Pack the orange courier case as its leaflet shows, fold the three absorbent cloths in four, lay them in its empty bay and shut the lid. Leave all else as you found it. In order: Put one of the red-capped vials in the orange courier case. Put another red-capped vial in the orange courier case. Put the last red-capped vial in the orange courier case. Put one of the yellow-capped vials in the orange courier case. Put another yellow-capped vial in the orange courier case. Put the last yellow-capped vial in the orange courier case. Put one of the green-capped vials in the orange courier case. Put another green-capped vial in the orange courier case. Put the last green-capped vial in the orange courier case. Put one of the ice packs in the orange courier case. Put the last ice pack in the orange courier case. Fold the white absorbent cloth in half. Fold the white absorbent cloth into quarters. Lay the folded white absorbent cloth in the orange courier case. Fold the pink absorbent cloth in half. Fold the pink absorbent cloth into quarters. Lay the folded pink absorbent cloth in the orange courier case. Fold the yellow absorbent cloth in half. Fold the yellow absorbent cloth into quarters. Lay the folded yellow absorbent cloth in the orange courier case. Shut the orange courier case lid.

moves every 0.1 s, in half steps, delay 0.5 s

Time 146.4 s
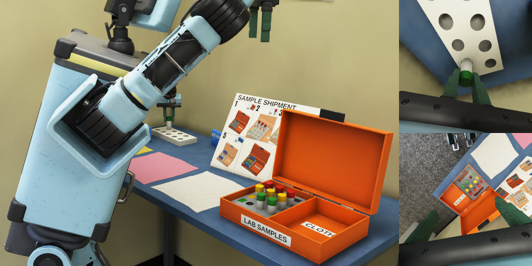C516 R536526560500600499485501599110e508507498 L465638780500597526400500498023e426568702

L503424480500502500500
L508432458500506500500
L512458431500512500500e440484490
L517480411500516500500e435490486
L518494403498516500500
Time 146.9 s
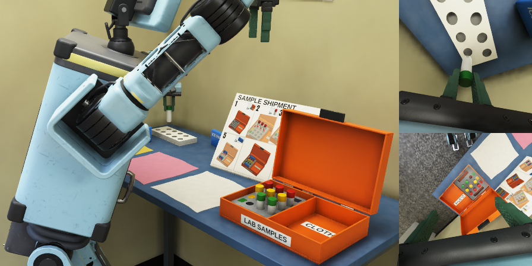C516 R536526560500600499485501599110e508507498 L465624779500597526400500498023e421564702

L518500399498516500500
L520502397498516500500
L520500397498516502500
L520500397498516502500
L522500397498518500500e479500491
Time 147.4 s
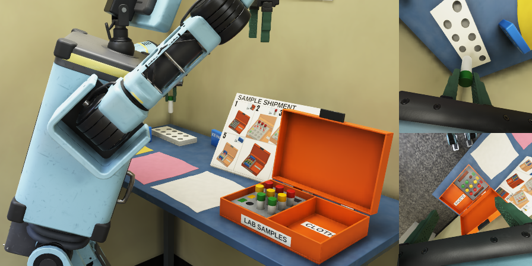C516 R536525560500600499485501599110e508507498 L469613760503596527400500509023e406560699

L520500397498518500500
L520500399498516500500
L520500399498516500500
L522500397498516500500
L526500397498516500500e517510509
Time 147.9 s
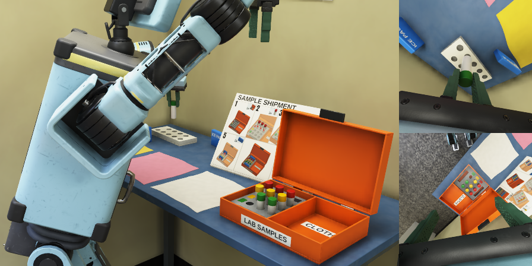C516 R536526560500600499485501599110e508507498 L474612732506596526403500525023e397557695

L528500399498516500500
L532500402498516500500
L534502402498520502500
L538500402500524502500
L540500404500528500500
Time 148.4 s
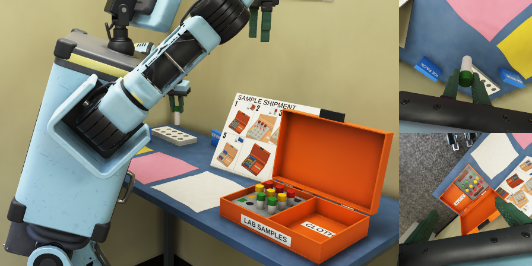C516 R536526560500600499485501599110e508507498 L480612704511596525408500539023e397557695

L542502406498530500500
L546502407498530500500
L550500407500530500500
L551500409500532500500
L553502409500532500500
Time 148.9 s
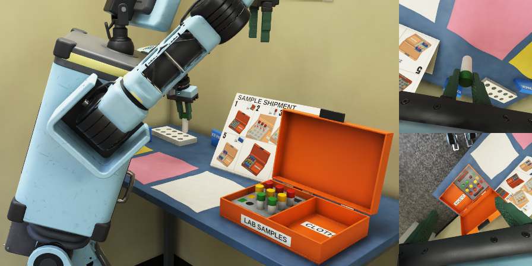C516 R536526560500600499485501599110e508507498 L489612676515596522418500558023e413560701

L553502411500530500500e617520481
L551502411500530500500
L551500409500530500500
L551500409500530500500
L551502409498532498500
